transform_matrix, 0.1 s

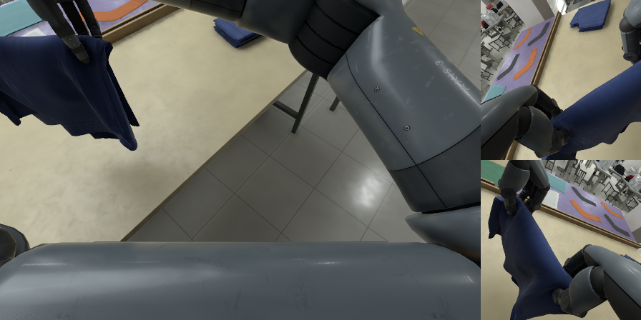R 449 279 335, -24 -2 -97, 87 45 -22, 4, tips 17 41 121, 25 62 124, 6 61 124, -13 57 121. L 453 460 337, -24 0 -97, -97 -2 24, 5, tips 17 -40 122, 25 -61 125, 6 -61 125, -13 -56 121. Base. Head 0 62. Camera 115 1 563, 47 0 -88, 0 -100 0
right matrix: -0.441 0.865 -0.239 0.449 0.893 0.449 -0.019 0.279 0.091 -0.222 -0.971 0.335; gripper: 0.004; thumb: 0.017 0.041 0.121; index: 0.025 0.062 0.124; middle: 0.006 0.061 0.124; ring: -0.013 0.057 0.121
left matrix: 0.023 -0.970 -0.244 0.453 -1.000 -0.024 0.001 0.460 -0.007 0.244 -0.970 0.337; gripper: 0.005; thumb: 0.017 -0.040 0.122; index: 0.025 -0.061 0.125; middle: 0.006 -0.061 0.125; ring: -0.013 -0.056 0.121
base: 0.000 0.000 0.000
head: 0.000 1.082

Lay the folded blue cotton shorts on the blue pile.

right matrix: -0.440 0.866 -0.239 0.449 0.893 0.449 -0.017 0.278 0.093 -0.221 -0.971 0.336; gripper: 0.000; thumb: 0.021 0.065 0.110; index: 0.023 0.044 0.117; middle: 0.006 0.053 0.121; ring: -0.014 0.057 0.121
left matrix: 0.023 -0.969 -0.244 0.453 -1.000 -0.024 0.003 0.459 -0.009 0.244 -0.970 0.337; gripper: 0.000; thumb: 0.021 -0.066 0.109; index: 0.023 -0.042 0.118; middle: 0.006 -0.051 0.120; ring: -0.013 -0.055 0.121
base: 0.000 0.000 -0.119
